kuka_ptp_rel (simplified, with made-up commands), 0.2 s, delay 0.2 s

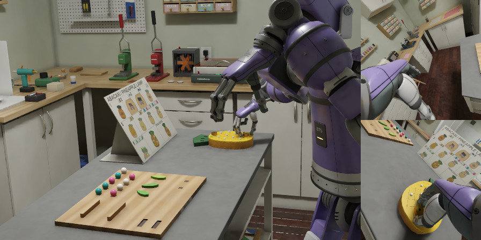R joints -40 37 87 48 91 -78 -82, -93 -703 912, 0 0 -100, 96 -28 0, 31, tips 15 24 124, 23 70 125, 7 70 126, -10 40 66. L joints 89 52 -34 119 70 -114 48, 427 234 1281, 0 0 -100, -100 0 0, 96, tips 15 12 123, 21 -106 124, 4 -106 125, -13 -107 122. Torso joints 519. Base. Camera 954 1235 1569, -35 -90 -26, -93 37 -4

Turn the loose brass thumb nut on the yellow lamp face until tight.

R: PTP_REL {A1 -0.12, A2 -0.81, A3 0.00, A4 1.75, A5 -0.48, A6 0.77, A7 1.53}
R: GRIP(22.9)
R: SET_thumb({thumb_x 0.1, thumb_y 4.9, thumb_z 0.0})
R: SET_index({index_x 0.0, index_y -5.9, index_z 0.4})
R: SET_middle({middle_x 0.0, middle_y -6.0, middle_z 0.0})
L: PTP_REL {A1 -0.08, A2 0.14, A3 0.09, A4 0.03, A5 0.07, A6 0.07, A7 -0.06}
